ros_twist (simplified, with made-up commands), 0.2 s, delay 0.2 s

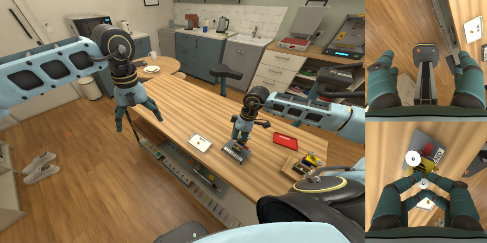R 372 -399 134, 0 -1 -100, -76 65 -1, 3, tips 22 -11 127, 19 9 128, -19 5 126, -19 -5 126. L 455 -2 313, 0 0 -100, 0 -100 0, 112, tips 19 66 131, 19 -66 131, -19 -66 131, -19 66 131. Base. Camera 125 -33 607, 66 -25 -71, -35 -94 0

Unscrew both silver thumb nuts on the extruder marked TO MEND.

right_twist: {linear: {x: -0.004, y: 0.002, z: 0.001}, angular: {x: 0.01, y: 0.00, z: 0.24}}
right_gripper: {position: 0.000}
right_thumb: {thumb_x: 0.003, thumb_y: -0.061, thumb_z: 0.031}
right_index: {index_x: 0.000, index_y: 0.086, index_z: 0.058}
right_middle: {middle_x: 0.000, middle_y: 0.085, middle_z: 0.055}
right_ring: {ring_x: 0.000, ring_y: -0.088, ring_z: 0.055}
left_twist: {linear: {x: 0.002, y: -0.001, z: -0.001}, angular: {x: 0.00, y: 0.00, z: 0.00}}
left_gripper: {position: 0.112}
left_thumb: {thumb_x: 0.000, thumb_y: 0.000, thumb_z: 0.000}
left_index: {index_x: 0.000, index_y: 0.000, index_z: 0.000}
left_middle: {middle_x: 0.000, middle_y: 0.000, middle_z: 0.000}
left_ring: {ring_x: 0.000, ring_y: 0.000, ring_z: 0.000}
cmd_vel: {linear: {x: 0.001, y: 0.000}, angular: {z: 0.00}}
